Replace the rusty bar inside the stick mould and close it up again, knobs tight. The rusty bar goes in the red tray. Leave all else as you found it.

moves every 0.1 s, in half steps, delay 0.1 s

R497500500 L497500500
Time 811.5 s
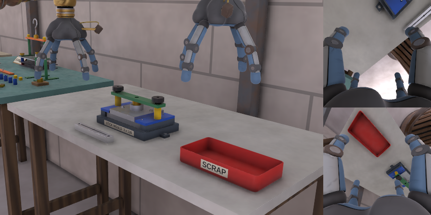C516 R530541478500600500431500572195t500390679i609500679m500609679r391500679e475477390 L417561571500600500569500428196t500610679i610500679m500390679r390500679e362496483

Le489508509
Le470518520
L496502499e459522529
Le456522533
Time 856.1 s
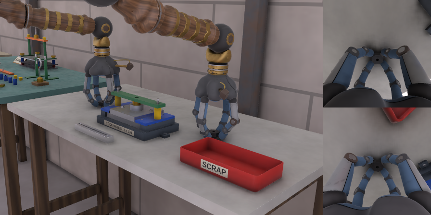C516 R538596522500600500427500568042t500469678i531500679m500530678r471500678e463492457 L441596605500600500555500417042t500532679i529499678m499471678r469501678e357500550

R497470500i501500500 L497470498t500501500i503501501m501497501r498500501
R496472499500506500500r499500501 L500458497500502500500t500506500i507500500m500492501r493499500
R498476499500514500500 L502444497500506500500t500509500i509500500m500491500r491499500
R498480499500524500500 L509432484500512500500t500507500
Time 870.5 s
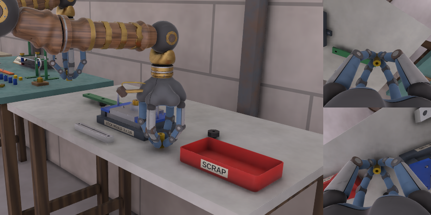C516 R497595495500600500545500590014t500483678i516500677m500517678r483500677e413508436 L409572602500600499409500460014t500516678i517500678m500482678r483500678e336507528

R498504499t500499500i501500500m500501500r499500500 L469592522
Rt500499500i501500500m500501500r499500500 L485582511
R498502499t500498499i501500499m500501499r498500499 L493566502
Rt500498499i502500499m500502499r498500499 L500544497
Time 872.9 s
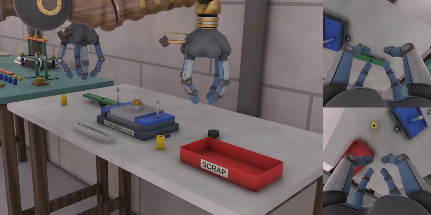C516 R525563498500600500572500569040t500470679i529500678m500530679r471500678e436504445 L427565585499600501408500462059t500539679i539500678m500461679r460500679e339507530

L581496433e530490537
L581498430
L579500432498502499500
L582500431498504499500
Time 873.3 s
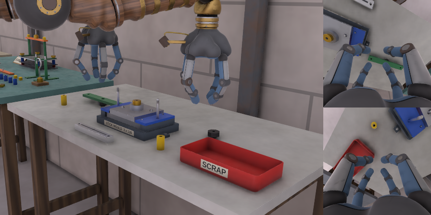C516 R525563498500600500572500569040t500470679i529500678m500530679r471500678e436504445 L446564570499600501407499463059t500539679i539500678m500461679r460500679e346505538

L582500431500504497500
L582502431
L581504433498504496500
L576510437
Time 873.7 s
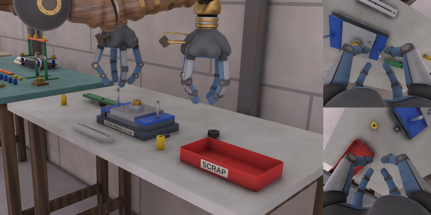C516 R525563498500600500572500569040t500470679i529500678m500530679r471500678e436504445 L464565555499600501406499466059t500539679i539500678m500461679r460500679e359501544

L568520441
L547528460498502499500
L524528480
L508518493
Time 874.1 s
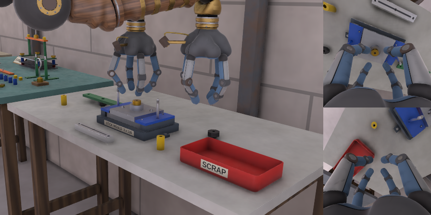C516 R526563498500600500572500569040t500470679i529500678m500530679r471500678e436504445 L477569544499600501406499467059t500539679i539500678m500461679r460500679e373495546

hold
hold
hold
hold
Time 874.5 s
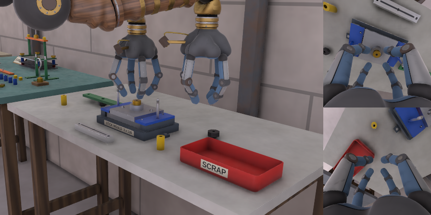C516 R525563498500600500572500569040t500470679i529500678m500530679r471500678e436504445 L478571544499600500405500467059t500539679i539500678m500461679r460500679e374495546

hold
L500522500
L500544500501502498500
L499550502
L497542500t500498500i498500500m500502500r503500500
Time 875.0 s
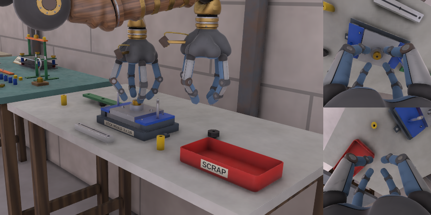C516 R526563498500600500572500569040t500470679i529500678m500530679r471500678e436504445 L478576544500600500405500468059t500539679i539500678m500461679r460500679e374494546

L498524499t500492500i493500500m500508500r508500500
L498508499t500489500i489500500m500511500r512500500
Lt500489500i489500500m500511500r512500500
Lt500489500i488500500m500512500r513500500
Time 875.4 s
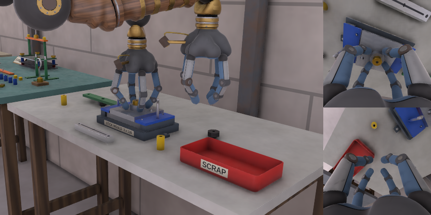C516 R526563498500600500572500569040t500470679i529500678m500530679r471500678e436504445 L478582544500600500405500468046t500532679i534500679m500467679r467500679e375494545

Lt500499500i488500500m500512500
Lt500491495i486500493m500514493r514500492
Lt500480488i473500482m500527482r529500481
Lt500471482i462500472m501537472r540499471
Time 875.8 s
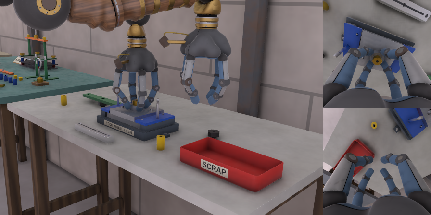C516 R525563498500600500572500569040t500470679i529500678m500530679r471500678e436504445 L478581544500600501405501468036t500529680i528500681m499473681r472500681e375494545

Lt500473483i463500474r538500473
Lt500474484r538500474
L497488500m500537475
L497474500t500475485
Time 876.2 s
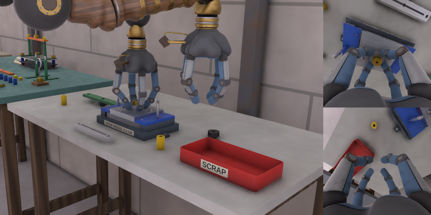C516 R526563498500600500572500569040t500470679i529500678m500530679r471500678e436504445 L478582544500600500405500468034t500526678i527499678m500473679r474499679e375494545

L500458500
L497444500
L490432503
R494500501t500497500i504500500m500503500r496500500 L482426507e482506511
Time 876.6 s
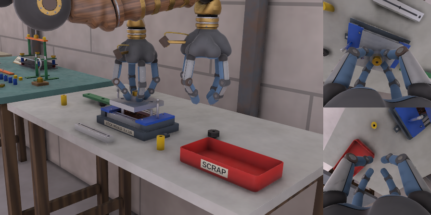C516 R526563498500600500572500569040t500470679i529500678m500530679r471500678e436504445 L478572544500600501405501468034t500526678i527500678m500473679r474499679e373495545

R481500513t500491500i510500500m500509500r491500500 L458430517e465514507
R467500528502500501500t500486500i514500500m500514500r486500500 L434440529
R456498537503500502500t500484500i517500500m500517500r483500500 L417460536
R453498540505500504500t500483500i518500501m500518500r482500501 L409480540
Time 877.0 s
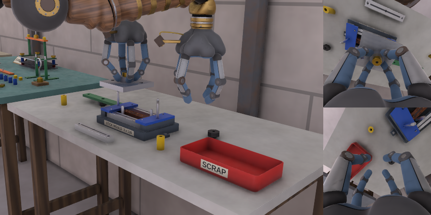C516 R521563502499600501572500569061t500459679i540500678m500540679r460500678e435505445 L467559549501600500405501468034t500526678i527500678m500473679r474499679e365499545

R452500542506500505500t500483500i519500500m500519500r482500500 L405494542
R453502540505500506500t500483500i519500500m500519500r482500500 L405502542
R453502540505500506500t500483500i518500500m500518500r482500500 L406510541
R452504542506500505500t500483500i518500500m500518500r481500500 L406516541
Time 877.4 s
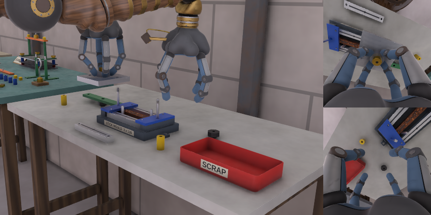C516 R511563511496600504572500569106t500437679i562500679m500562679r438500679e432505445 L447558558501600500405501468034t500526678i527500678m500473679r474499679e348505536

R452508542506500505500t500488500 L407526539
R453512540506500505500 L412536535r537502475
R456520537506500505500 L426556530
R458530534505498506500 L442572525
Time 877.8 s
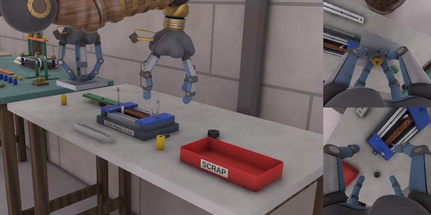C516 R500565521492599509572499569135t500423679i577500679m500577679r423500679e429506446 L428565567501600500405501468034t500526678i527500678m500473679r474500679e336508522

R467542528505500506500 L466582512
R475548521505500504500 L486584505
R485544511505500504500 L496566499
R492536504 L498542499500498500500
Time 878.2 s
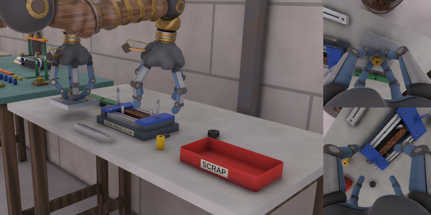C516 R494574527489599512572500569135t500422679i577500679m500577679r422500679e428506446 L422583570500600500405500468034t500526678i527500678m500473679r474500679e332508516

R497520500 L500518497
hold
hold
hold
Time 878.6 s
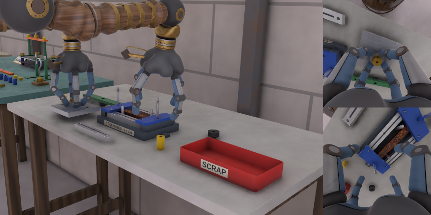C516 R493578528488598513572500569135t500422679i577500679m500577679r422500679e428506446 L422587570500600500406500467034t500526678i527500678m500473678r474500679e332508517

R500522497 L498510499t500476486i465501476m500536476r536501476
R500544497503500500500 L498520499t500478487i466501478m500534478r534501478
R498546499 L498520499502500501500t500479488i468501479m500532479r533501479
R498538499t500503500i497500500m500497500r503500500 L498516499t500484492i475501486m500525486r525501486
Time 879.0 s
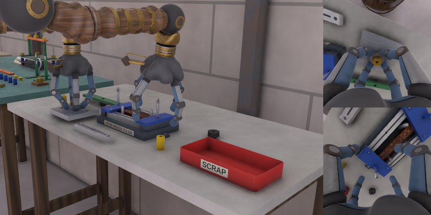C516 R494584527487598514572500569135t500422679i577500679m500577679r422500679e428506446 L422591570500600500406500467034t500527678i527500679m500473678r474500679e332508517

R498522499t500509500i491500500m500492500r509500500 L498510499t500494497i491500496m500509496r509500496
R497508498t500512500i488500500m500488500r512500500 Lt500500499i500499500m500499500r499500500
R498502499t500512500i488500500m500488500r512500500 L498502499t500501500i501499500m500499500
Rt500499500i488500500m500501500r512500500 Lt500501500i501500500m500498500r499500500
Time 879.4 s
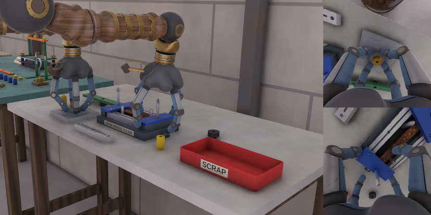C516 R493588527488598514572499569121t500431679i568500679m500571679r432500679e428506446 L422592569500600500406500467038t500529678i529500679m500472679r472500679e333508518

Ri488500500m500501500r512500500 Lt500501500i502500500m500498500r498500500
Ri488500500r512500500 Lt500505500i506500500m500494500r493500500
Rt500504499i496500499m500495499r504500499 Lt500512500i512500500m500490500r487500500
Rt500514498i488500496m500481497r512500496 Lt500510500i513500500m500490500r486500499
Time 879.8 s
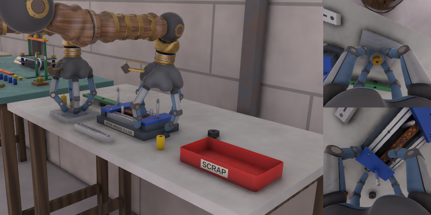C516 R493588527488598514572499569124t500429679i554500679m500572679r445500679e428506446 L422592570500600500406500467045t500533679i532500679m500468679r468500679e333508517

Rt500522496i478500492m500470494r522500492 Lt500505500i511500500m500491500r488500499
Rt500524496i476500492m500466493r524500492 Li508500500m500493500r496500500
Rt500527495i481500494m500463492r519500494 Lt500499500i502500500m500499500r501500500
R498496499t500527495r510500498 L498500499t500492497i488500496m500512496r512500496
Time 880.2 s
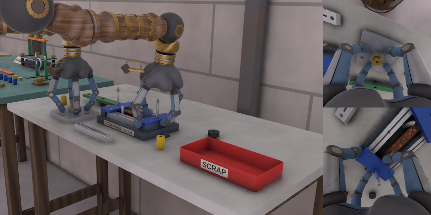C516 R493588527488598514572499569119t500432678i535500672m500570678r464500672e428506446 L422592569500600500406500467062t500540679i543500678m500459678r456500678e333508517

R498480499i496500500m500463492r504500500 L498488499t500485494i475500492m500524491r523500492
R500460500i500500501 L498474499t500481491i470500487m500530486r528500487
R498440499 L498462499t500508503i507500504m500490504r493500504
R498424499i499500500m499461492 L498454499t500515506i518500507m500479508r482500508
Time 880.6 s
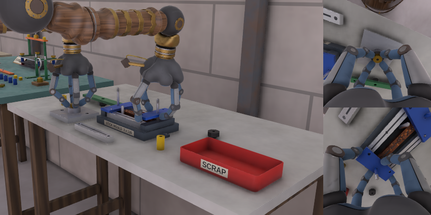C516 R493582527488598514572499569118t500432679i528500671m501570679r470500671e427506446 L422589569500600501406500467022t500524672i520500670m500482669r480500669e332508517

R498418499m499462492 L504444498498498499500t500521506i527500509m500471509r474500509
R501422498 L510438497497494498500t500516502i520500503m500480503r480500503
R514440498 L521438495497488498500t500517500i518500500m500482500r482500500
R532460496 L533444492495486496500t500517500i517500500m500483500r482500500
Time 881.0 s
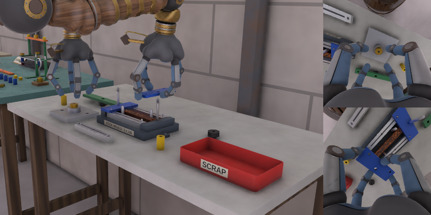C516 R494565527488598514572499569118t500432679i528500671m500570679r470500671e427506445 L423576569501600499407501464078t500549679i549500679m500451679r452500679e332508517

R557482492497498500500e549488514 L548456488494484495500t500517500i518500500m500482500r482500500
R581496490 L558468485494484495500t500517500i518500500m500482500r482500500
R593506488 L564478487494484495500t500515500i516500500m500484500r484500500
R593514488 L566488484494484495500
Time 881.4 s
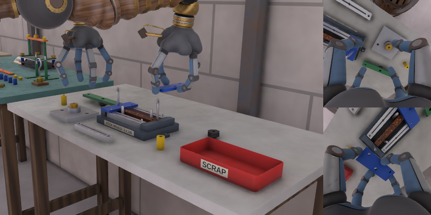C516 R506562526488598513572500570118t500432679i528500671m500570679r470500671e437504448 L433567567504600496411502454116t500568679i567500679m500432679r433500679e337507524

R591522487500502497500 L566496484494484495500
R585532488 L566502484494484495500
R577548489500500497500 L565510485492484494500
R566560491500500497500 L562520486492484494500e535488543
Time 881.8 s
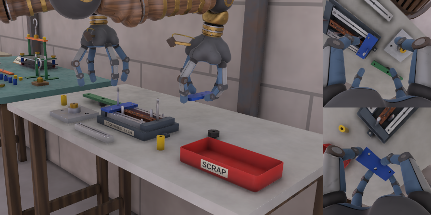C516 R528569523488599512572500569118t500432679i528500671m500570679r470500671e451499453 L450566563507599492419501442136t500578679i577500679m500423679r423500679e345505535

R546570494 L554536487492484494500
R528572496 L541548491494486495500
R511556498m498462491r504500498 L523546492494490495500
R501536498498500496500 L507536498496492495500
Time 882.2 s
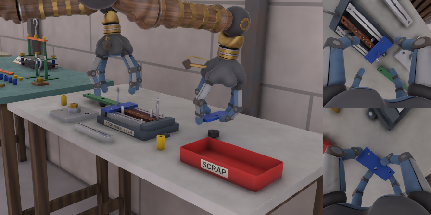C516 R538585522488599512572501569118t500432679i528500671m500570679r470500671e461493457 L462574560510599488426500433136t500578679i577500679m500422679r422500679e353503542

R497518500 L498522499
R496504499
R497498500501500498500
hold
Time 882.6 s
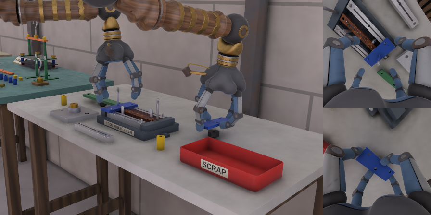C516 R538588522489599511572500569118t500432679i528500671m500570679r470500671e462492458 L462578560512598487428500431136t500578679i577500679m500422679r422500679e353503542

hold
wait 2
R497496500
L497502500
hold
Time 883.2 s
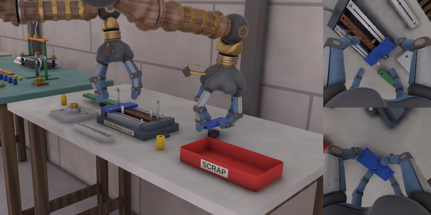C516 R538588522489599511572500569118t500432679i528500671m500570679r470500671e462493458 L462578560513598487428500431136t500578679i577500679m500422679r422500679e353503542

hold
hold
R496512495503500500500 L498520499500498500500
R495524494504502501500 L498542499
R495524494 L498546499
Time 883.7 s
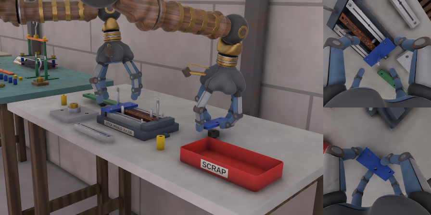C516 R538589522489599512572499569118t500432679i528500671m500570679r470500671e462493458 L462580560512598487428500431136t500578679i577500679m500422679r422500679e353503542

R500516497t500520497i499501500m499471495r503500499 L497538500t500497500i498500500m500502500r502500500
R498508499t500507500i499500500m500490500r501500500 L497522500t500492500i492500500m500508500r508500500
R498502499t500499500i501500500m500501500r499500500 L498508499t500488500i489500500m500511500r512500500
Rt500499500i502500500m500501500r499500500 L498502499t500489500i488500500m500512500r512500500
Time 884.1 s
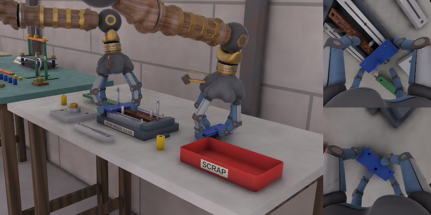C516 R538594521489599513573499569119t500432679i528500671m500571679r470500671e462492458 L462588560512598487428500430130t500574679i575500679m500425679r425500679e354503542

Rt500498500m500501500r498500500 Lt500501500i488500500m500499500r512500500
Rt500498500i503500501m500501500r498500500 Li488500500m500499500r512500500
Rt500495500i511500503m500505500r491500502 Li487500500r512500500
R497500500t500490500i527500506m500512499r475500505 Lt500496500i496500499m500505500r504500499
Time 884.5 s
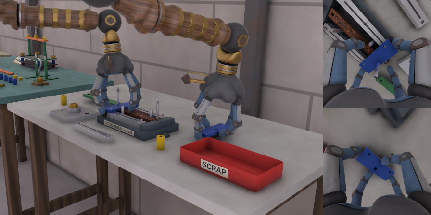C516 R538594521489599513573499569124t500429679i529500671m500573679r467500672e462492458 L462588560513598487428500430124t500571679i560500679m500428679r440500679e354503542

Rt500487500i537500507m500514500r464500507 Lt500485498i486500496m500520497r514500496
R498492499t500492500i536500505m500508500r466500505 Lt500476496i476500492m500532494r524500492
R498484499t500498500m500502500r478500502 Lt500474495i474500491m500536492r526500491
R498476499t500502500i512500500m500497500r489500500 Lt500472494i481500493m500538491r519500493
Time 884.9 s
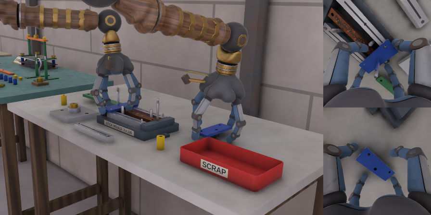C516 R538593521489599513573499569150t500417679i565500679m500586679r434500679e462492458 L462588560513598487428500430119t500569679i543500676m500430679r457500675e354503542

R497468500t500506500i495500500m500498500r505500500 L497496500i491500497r509500497
R494458501498504499500t500511500i488500500m500494500r512500500 L497480500i497500500r503500500
R489446502497508500500t500513500m500489500 L498460499i499500500
R471432509494516501500t500511500i488500500m500489500r512500500 L498440499
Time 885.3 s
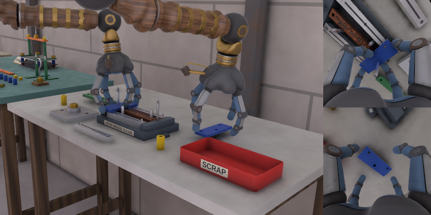C516 R538586521490599513573499568141t500423679i569500679m500583679r430500679e460494456 L462586560513598487428500430118t500568679i528500671m500430679r471500671e353503542

R454426516493522500500t500511500i488500500m500489500r512500500 L497424500
R435434525493524500500t500512500i488500500m500488500r512500500 L497418500
R422448530493526500500t500512500i488500500m500488500r513500500 L496422502
R412464532493526500500t500513500i488500500m500488500r513500500 L487438515
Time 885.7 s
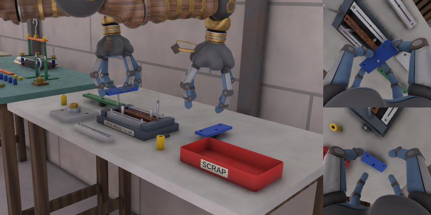C516 R529571524492599510583501556111t500438679i555500679m500569679r445500679e451498455 L462571560513598487428500430118t500568679i528500671m500430679r471500671e352503541

R408476535494526501500t500513500i488500500m500488500r513500500 L471452533
R405486535496526499500t500513500i487500500m500487500r513500500 L450468555
R404490534494526498500t500513500i488500500m500487500r512500500 L434482573
R404496534494526498500t500513500i494500500m500487500r506500500 L428492579
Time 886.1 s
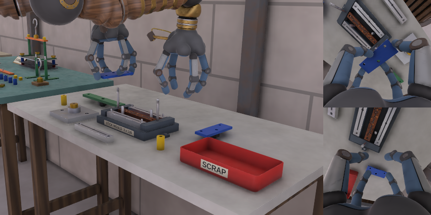C516 R509565532495600507593502538079t500455679i540500679m500554679r460500679e439502454 L456560568513598487428500430118t500568679i528500671m500430679r471500671e349504541

R405504535496526499500t500506499i495500499m500487499r504500499 L427498580
R409518533496526499500t500505499m500487499 L431504578i499499500m499538491r503500498
R413530531494526498500t500503499i495500498m500497499r505500498 L437508570
R431548524495524496500t500509497i487500495m500491496r514500495 L454514550
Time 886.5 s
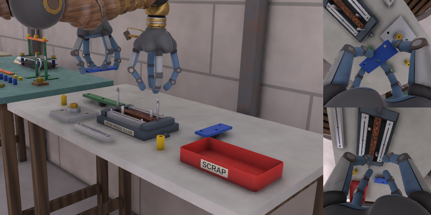C516 R489566540498600503598502518052t500466679i533500679m500538679r467500679e430504453 L440559585513598487428500430118t500568679i528500671m500430679r471500671e344505540

R453560517497524498500t500500501i500500501m500497500r500500501 L472518529
R474556508498518499500t500498501r496500502 L489512512
R490540503500510500500m500500502
R497520498500506500500m500499501 L500498497
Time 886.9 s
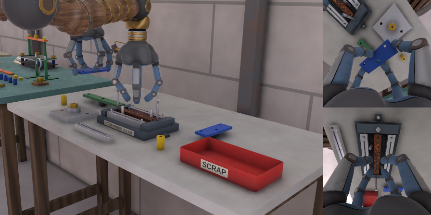C516 R478576544500600500600500501043t500471678i527500677m500533677r473500677e427505453 L433562593513598487428500430118t500568679i528500671m500430679r471500670e342505540

R500504497501502498500
Rm500499500
hold
hold
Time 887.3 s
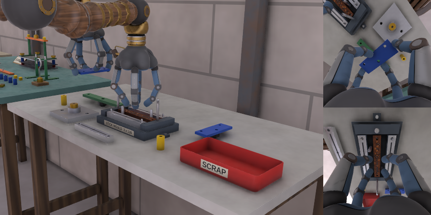C516 R478579544501600500600499498045t500468679i531500679m500532679r469500679e427505453 L433563593513598487428500430118t500568679i528500671m500430679r471500670e342505540

hold
R500502497
L501498498m499538491r503499499
hold
R500500497
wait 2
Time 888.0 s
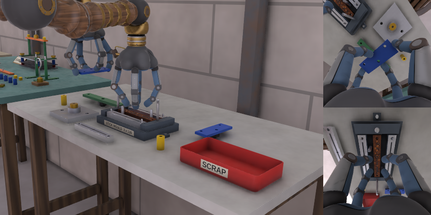C516 R478580544501600500600499498045t500468679i531500679m500532679r468500679e427505453 L434563593513598487428500430118t500568679i528500671m500430679r471500671e342505540

R498522499
R500544497
R500548497502500501500
R500540500t500502500i497500500m500497500r503500500
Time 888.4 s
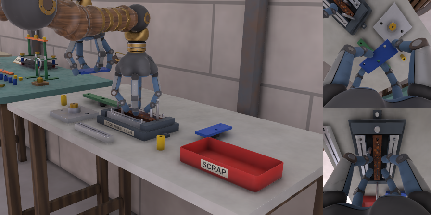C516 R478586544500600500600500498045t500468679i531500679m500532679r468500679e427505453 L434563593513598487428500430118t500568679i528500671m500430679r471500671e342505540

R498524499500500500500t500508500i491500500m500492500r509500500
Rt500511500i492500500m501493501r502499500
Rt500503498i495500497m501496498r506499497 L498500499
R500510497t500509493i483499489m500484490r517500490
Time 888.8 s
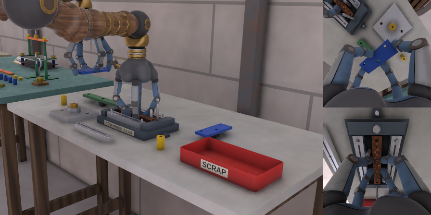C516 R478589544500600500600500498036t500472680i527500680m500528680r471500680e428505454 L434563593513598487428500430118t500568679i528500671m500430679r471500671e342505540

Rt500516488i473499482m500474483r527500483
Rt500519489i473499483m499474484r527501484
Ri476496486m497477487r525503486
R498500499t500517491m493481489r523505487
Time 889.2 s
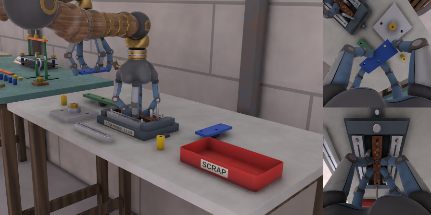C516 R478590544500600500600500498029t500473677i523503676m504522675r476498676e428505454 L434563593513598487428500430118t500568679i528500671m500430679r471500671e342505540

R498486499i477494487m492481489
R498468499i477493487r523506487
R498446499i477491487m491480489r522507488
R497432498
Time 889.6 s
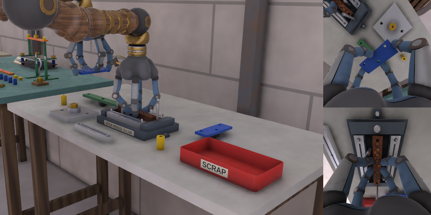C516 R478586544500600500600500498029t500474677i523504676m503523675r477496676e427505453 L434563593513598487428500430118t500568679i528500671m500430679r471500671e342505540

R491428491i477489486m491480488r522509487
R483438483
R470464463i477488486m490480488r522510487
R465486442
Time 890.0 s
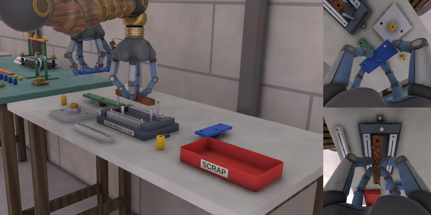C516 R475572541500600500600500498029t500474677i523504676m503523675r476497676e425506451 L434563593513598487428500430118t500568679i528500671m500430679r471500671e342505540

R482496423i477486486m489480488r522512487
R510498411
R538500411t501517491i477485486m488480488r523513487
R556500417
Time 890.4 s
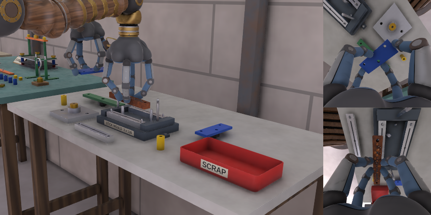C516 R474571524500600500600500498030t500474677i523503676m503523675r476497676e415508440 L434563593513598487428500430118t500568679i528500671m500430679r471500671e342505540

R565498424t501517490i478484486m487480488r523514486
R572496429
R575498431t501517490i478482486r523515486 Lm498538491r503499500
R575498434
